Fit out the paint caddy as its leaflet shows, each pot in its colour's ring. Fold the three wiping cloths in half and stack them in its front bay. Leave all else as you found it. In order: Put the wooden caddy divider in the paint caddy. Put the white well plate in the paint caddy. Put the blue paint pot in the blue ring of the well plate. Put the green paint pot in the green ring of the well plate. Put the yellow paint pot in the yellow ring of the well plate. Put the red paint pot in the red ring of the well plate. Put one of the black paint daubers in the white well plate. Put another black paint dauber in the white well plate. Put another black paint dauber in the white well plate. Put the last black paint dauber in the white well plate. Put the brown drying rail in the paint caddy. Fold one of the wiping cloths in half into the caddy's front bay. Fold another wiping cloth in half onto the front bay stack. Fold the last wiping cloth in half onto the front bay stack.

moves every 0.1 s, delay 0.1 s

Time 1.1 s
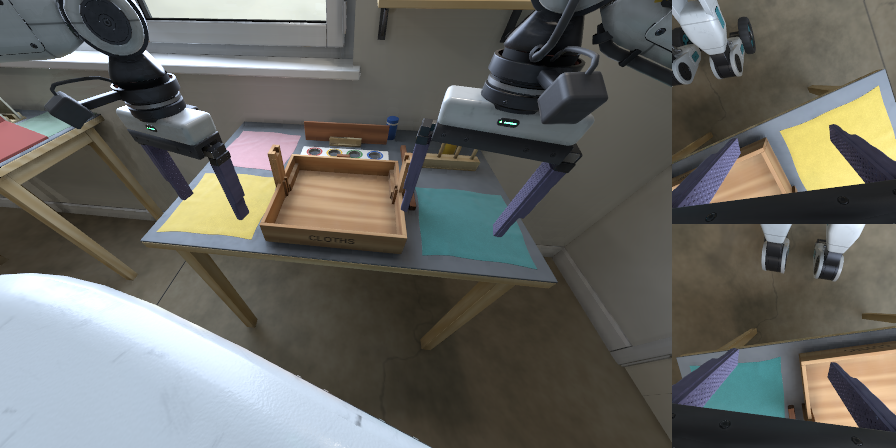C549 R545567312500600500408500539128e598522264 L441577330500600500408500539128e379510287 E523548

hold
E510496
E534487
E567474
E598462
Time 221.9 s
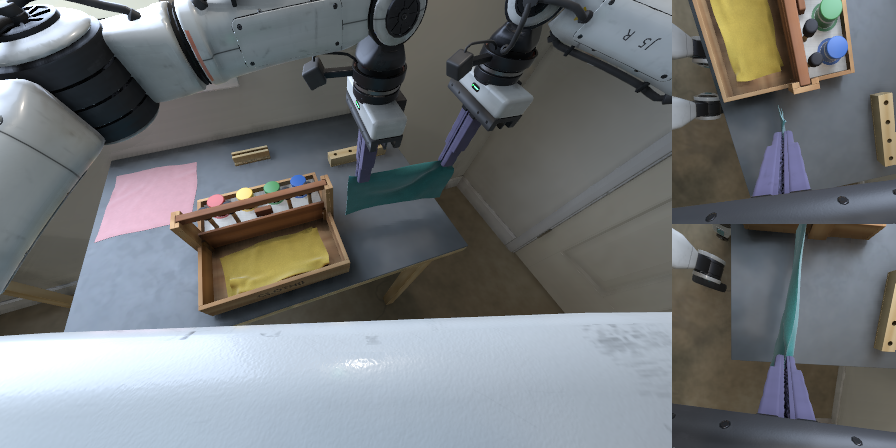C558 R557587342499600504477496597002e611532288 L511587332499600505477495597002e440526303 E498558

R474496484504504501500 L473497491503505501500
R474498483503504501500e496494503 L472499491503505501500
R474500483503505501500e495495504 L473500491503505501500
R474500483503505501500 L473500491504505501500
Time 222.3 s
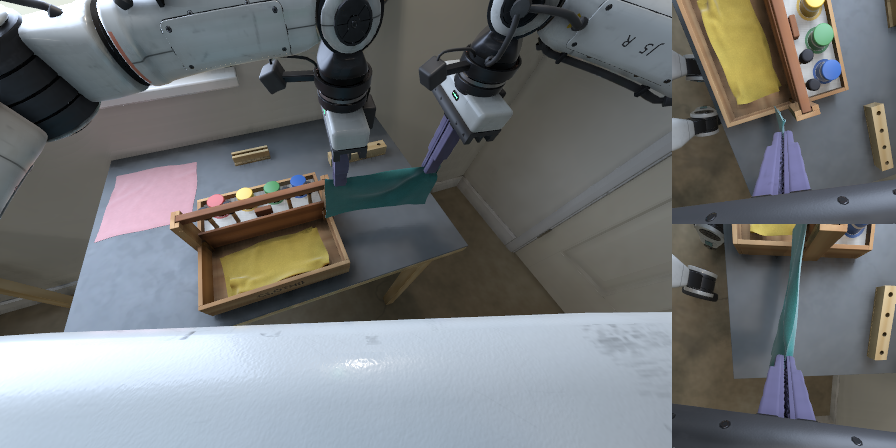C558 R546586335499599510484489598002e610530289 L499586328499599511485489598002e426526302 E498558

R474500483503505500500 L473501491504505501500
R474500483504505500500 L473501491503505501500
R474501483504505501500 L473500491503505501500
R474501483504505501500 L473500491503505501500
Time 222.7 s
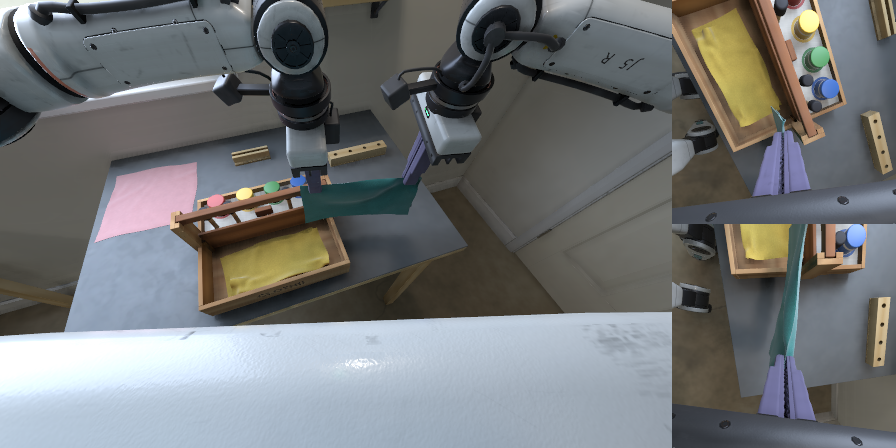C558 R534586327499599517492483598002e605530293 L487586324500599517493483598002e413526299 E498558

R475500484503505501500 L475500491503504501500
R478500485503504501500 L477501492503504501500
R481501487503503500500 L481500494503504501500e478497489
R484501489502503500500 L484500495502503500500
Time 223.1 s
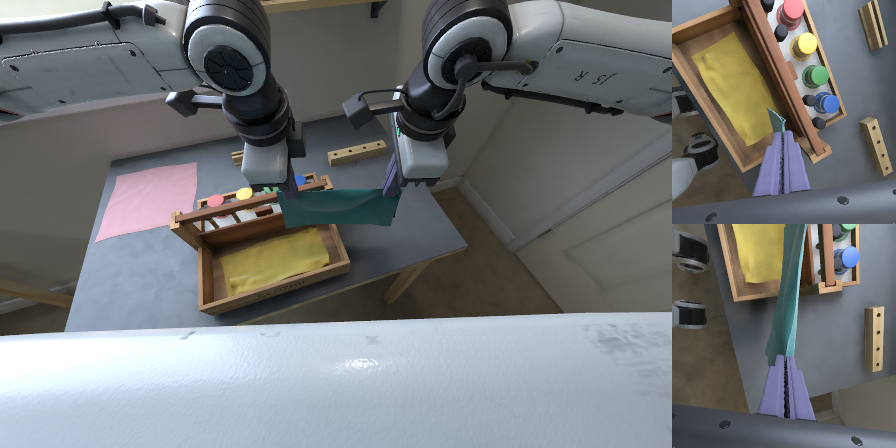C558 R524586321500598522499478598002e598529297 L476587320500597522499478597002e402526294 E498558

R486500491502503501500 L486500495501502500500
R489500493502502501500 L489500496501502501500
R494500496501501500500 L494500498
L498500499
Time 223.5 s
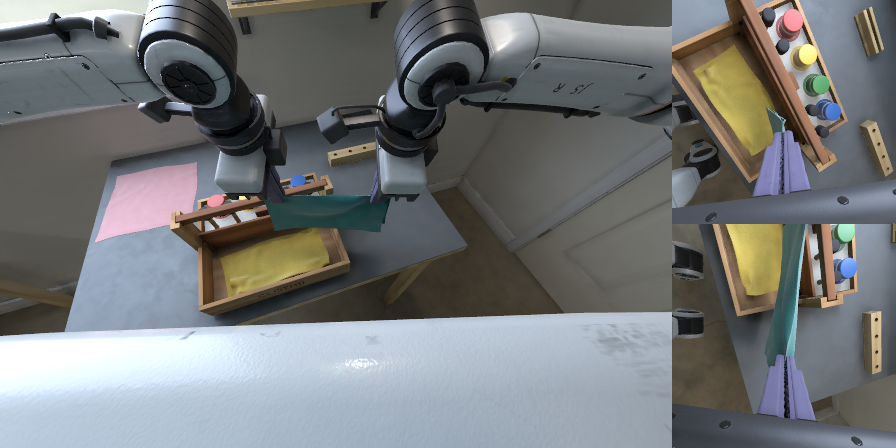C558 R519586318500597524502476597002e594529300 L472587319501597524502476597002e397526291 E498558

hold
hold
hold
B500500504
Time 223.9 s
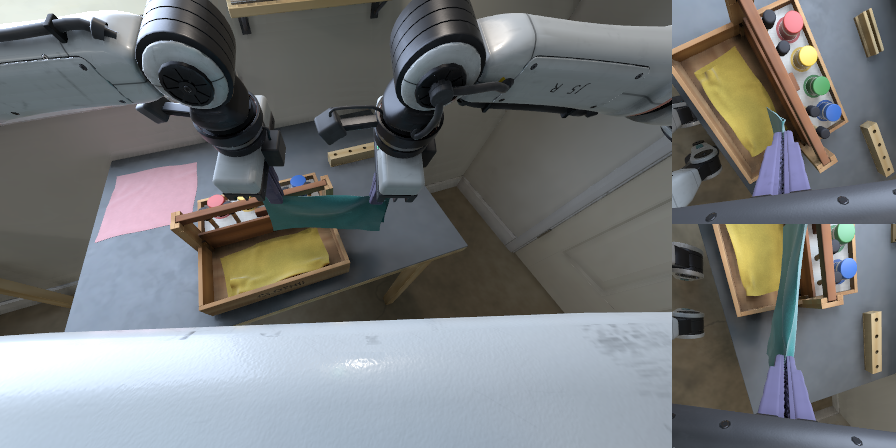C558 R519586318500597524502476597002e593529300 L471587318500597524502476597002e397526291 E498558

B500500517
L500500500501500499500 B500500533
R498500500 L498500500 B500500548
B500500559
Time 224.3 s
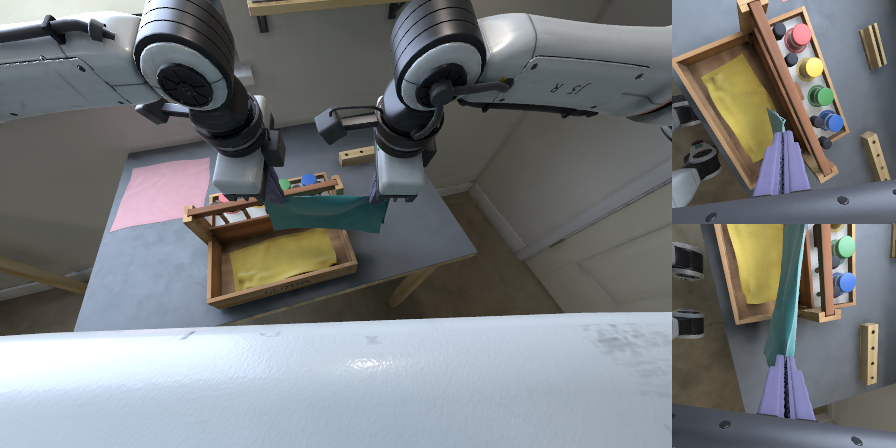C558 R519587318500597524502476597002e593529300 L471587318501597525502475597002e396526290 E498558

B500500564
B500500564
B500500558
B500500547
